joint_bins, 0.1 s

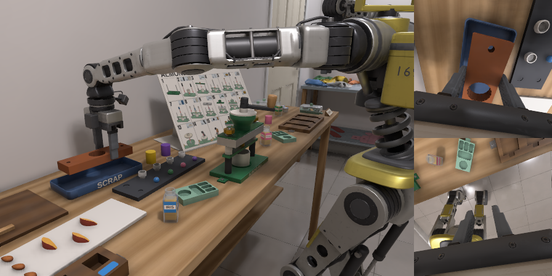R joints 113 48 -85 133 -64 95 73, 282 -145 1090, 0 0 -100, 24 -97 0, 34. L joints 88 65 -106 46 -78 77 -96, 450 599 895, -1 0 -100, -97 -25 1, 58. Torso joints 426. Base. Camera -354 849 1193, 76 -57 -31, -59 -80 0

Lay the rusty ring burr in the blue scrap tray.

128 128 128 128 128 128 128 78 127 127 128 127 128 128 127 111 128 128 128 128
